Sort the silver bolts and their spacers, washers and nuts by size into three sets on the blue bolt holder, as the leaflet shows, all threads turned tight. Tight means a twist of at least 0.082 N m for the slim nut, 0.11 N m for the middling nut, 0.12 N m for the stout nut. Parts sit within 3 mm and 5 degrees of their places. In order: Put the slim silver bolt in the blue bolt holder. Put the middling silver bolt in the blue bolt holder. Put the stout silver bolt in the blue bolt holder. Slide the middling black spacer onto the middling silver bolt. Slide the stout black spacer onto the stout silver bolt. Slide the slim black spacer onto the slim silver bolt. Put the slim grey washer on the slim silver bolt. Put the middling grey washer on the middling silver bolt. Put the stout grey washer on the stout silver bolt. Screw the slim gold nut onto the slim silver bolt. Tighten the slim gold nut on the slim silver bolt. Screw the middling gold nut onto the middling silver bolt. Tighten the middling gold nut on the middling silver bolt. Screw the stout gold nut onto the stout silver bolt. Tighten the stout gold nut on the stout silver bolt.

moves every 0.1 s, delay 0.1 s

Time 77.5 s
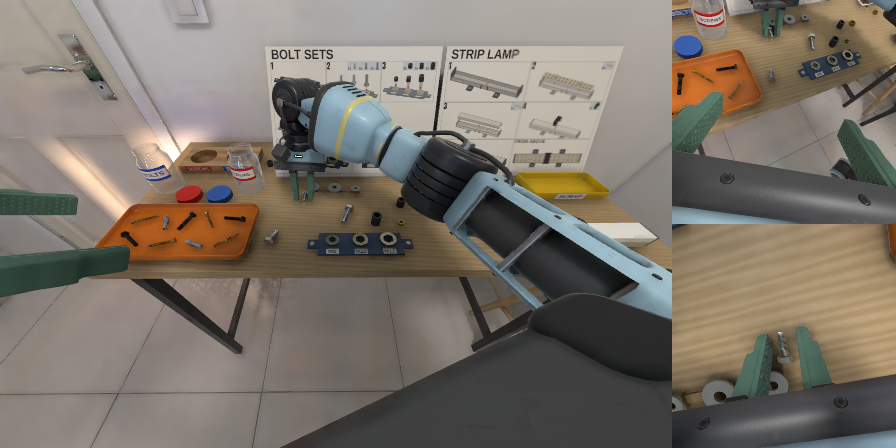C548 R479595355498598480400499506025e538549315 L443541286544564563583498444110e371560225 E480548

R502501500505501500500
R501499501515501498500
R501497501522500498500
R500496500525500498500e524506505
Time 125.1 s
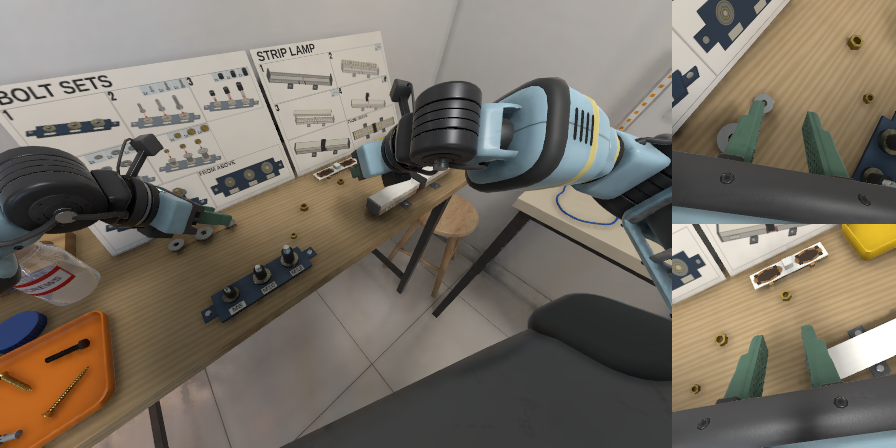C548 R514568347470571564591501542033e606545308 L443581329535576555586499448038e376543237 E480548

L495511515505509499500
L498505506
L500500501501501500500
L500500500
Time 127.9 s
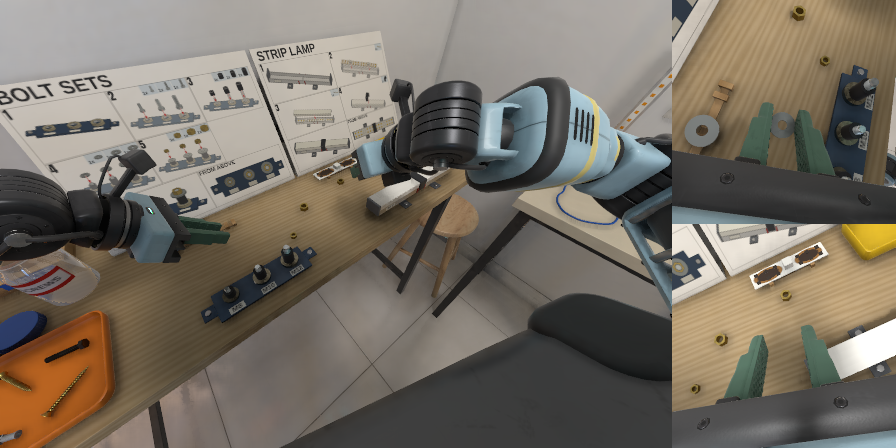C548 R514568347470571564591501542033e606545308 L450579313549573548569500428022e372545230 E480548

L516507453500508500500e491500478
L513511463500506499500e494502483
L509511477e497504490
L503504491500501500500e499502496
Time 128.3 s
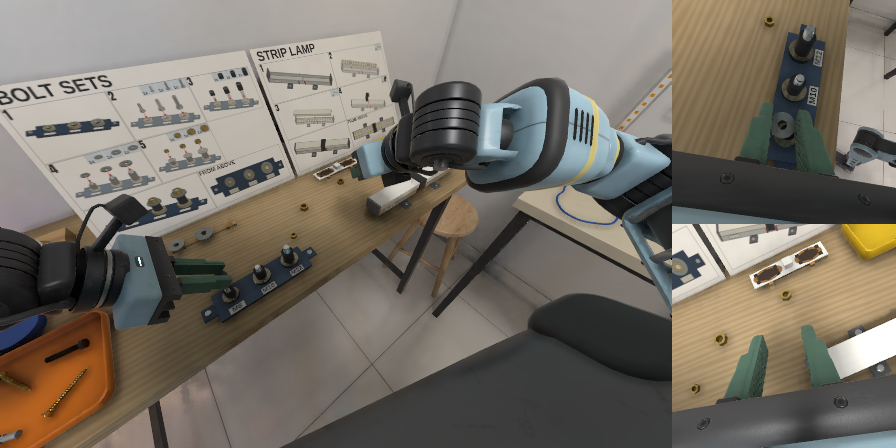C548 R514568347470571564591501542033e606545308 L456583295554572543562500422022e368546221 E480548

L501501498
hold
hold
L500502501
L501506501499500501500
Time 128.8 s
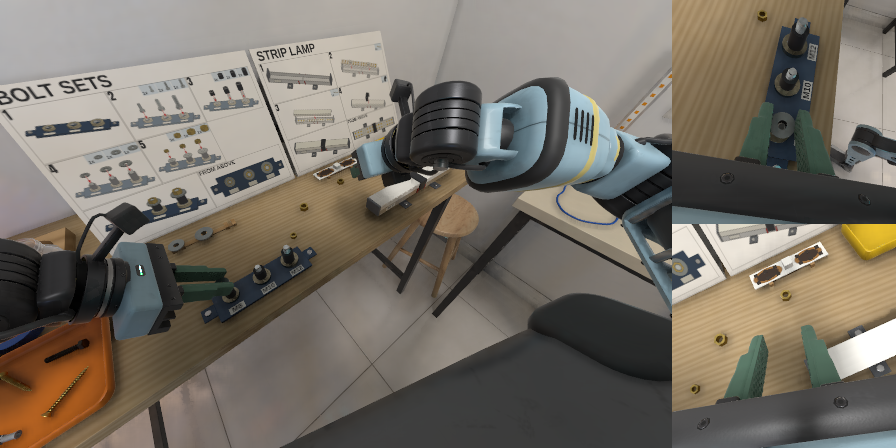C548 R514568347470571564591501542033e606545308 L456583294554573543562501421022e368546220 E480548

L502508500
L501507500
L500505500
L500505500
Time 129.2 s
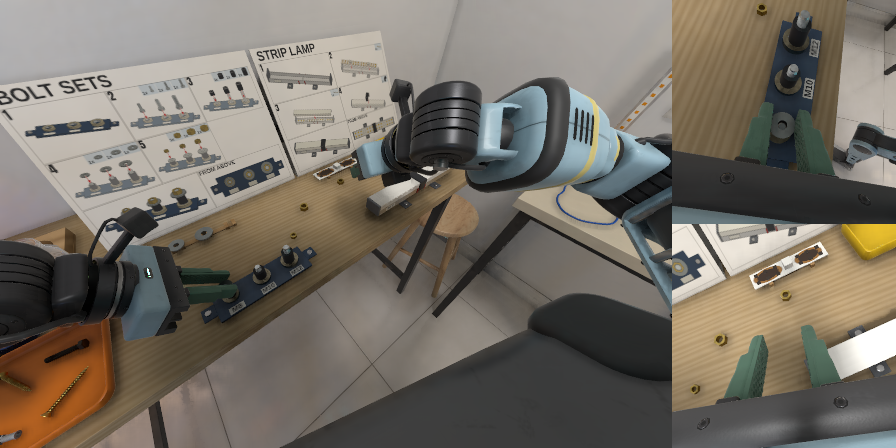C548 R514568347470571564591501542033e606545308 L457586294553573542561500421022e368547221 E480548

L500506500
L500507500
L500506500
hold
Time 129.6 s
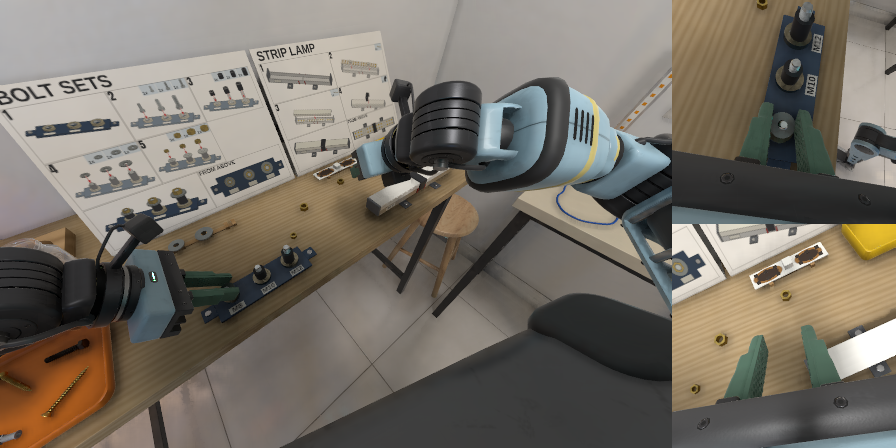C548 R514568347470571564591501542033e606545308 L457588294553573542562500421022e368549221 E480548

hold
hold
hold
L500502500499500500522
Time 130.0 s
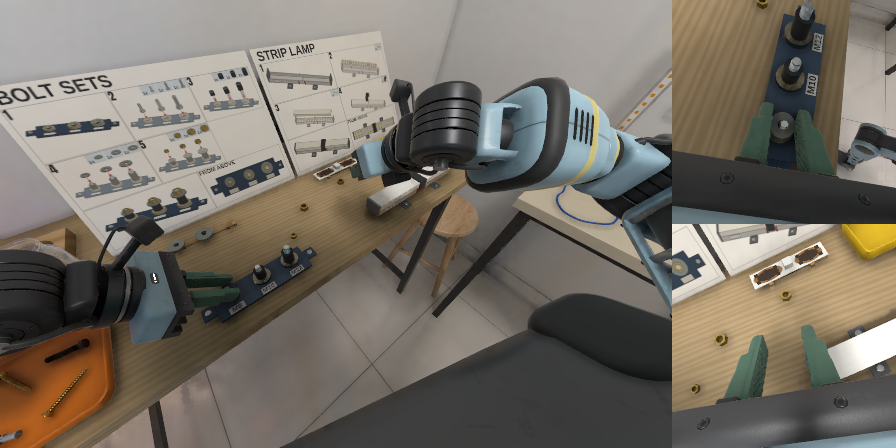C548 R514568347470571564591501542033e606545308 L457589294554573542562501421022e368549221 E480548

hold
hold
hold
L500497500
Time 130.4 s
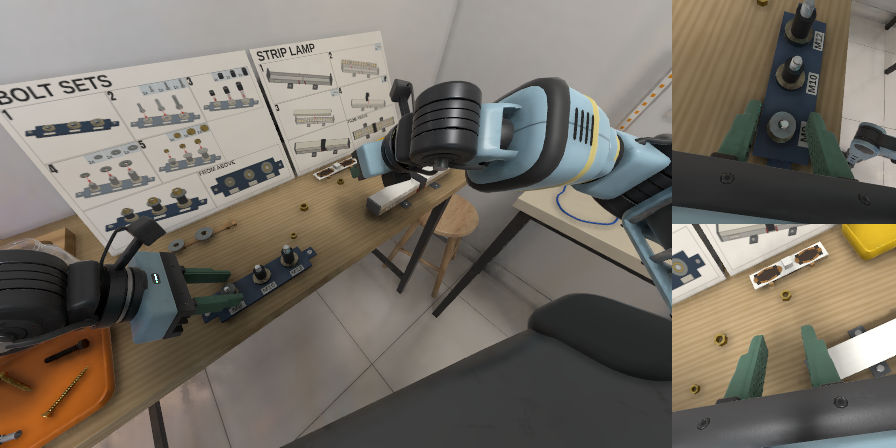C548 R514568347470571564591501542033e606545308 L457589294554573542562500421044e368549221 E480548

L499488500
L496480502500499500500
L483480511500495501500
L469483521499490501500
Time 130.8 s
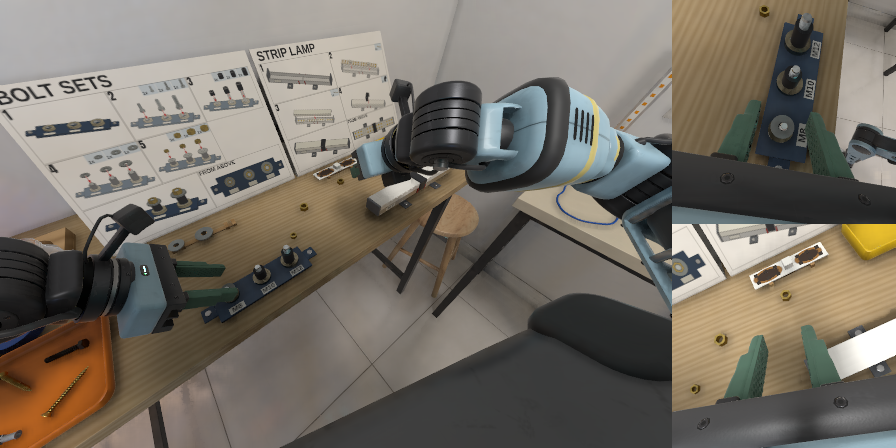C548 R514568347470571564591501542033e606545308 L455583295553573543563500422044e368547221 E480548

L462489525499486500500e498491493
L460494526499484500500
L460499526500484501500
L460503526500484501500
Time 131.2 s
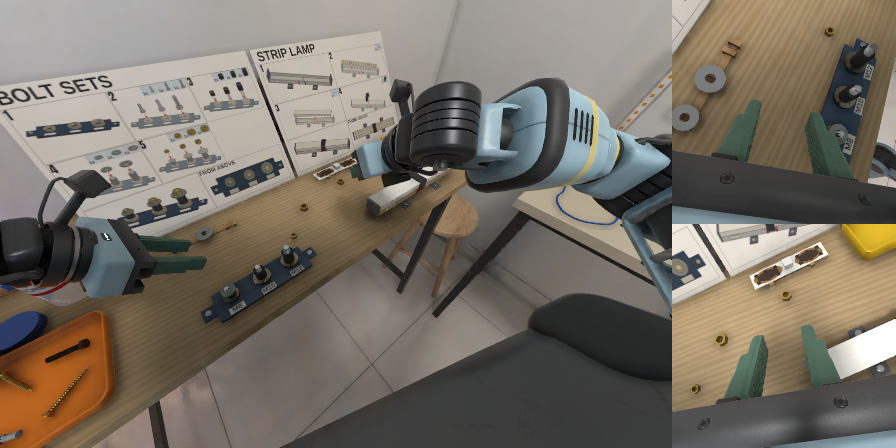C548 R514568347470571564591501542033e606545308 L439579306542575551578499437044e367544218 E480548

L460506526500484500500
L463509524501486500500
L472512518501490500500
L481512512501494500500
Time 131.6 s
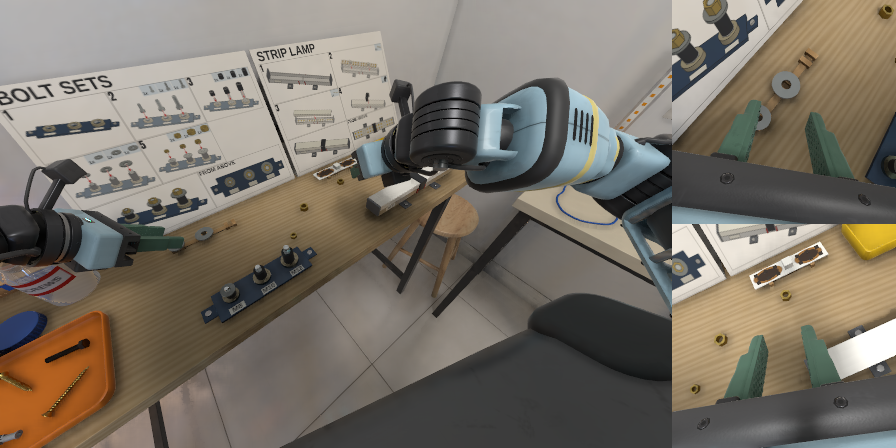C548 R514568347470571564591501542033e606545308 L423583316530574560589500455044e367545217 E480548

L491508506500497500500e500499500
hold
hold
hold
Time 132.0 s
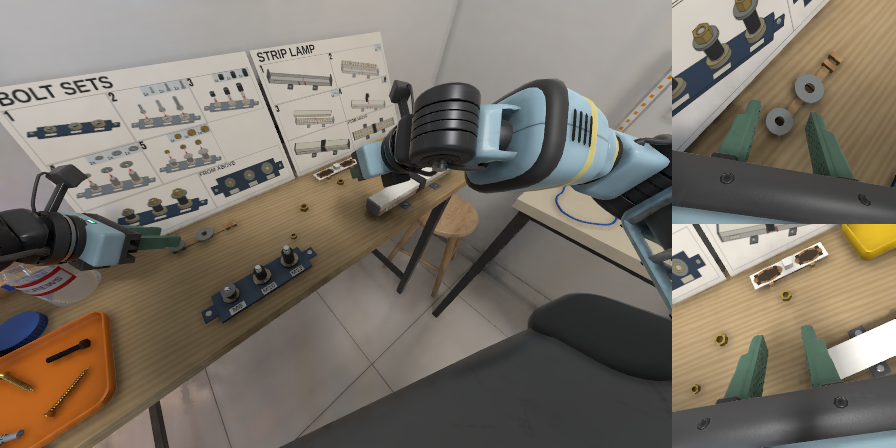C548 R514569347470571564591501542033e606545308 L419586319528574561591500459044e367546217 E480548

L501506501
L501511503501500500500
L501514504
L501513503
